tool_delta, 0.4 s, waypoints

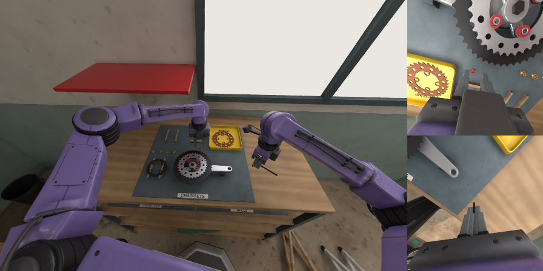R 217 475 300, 0 100 0, 64 0 77, 4. L -21 536 463, -1 100 -1, -100 -1 -4, 28. Base. Head 13 46. Camera 598, 0 72 70, 100 0 0

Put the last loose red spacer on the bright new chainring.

R500500500500500500496 L488496545500499510500 B500500500 E500500
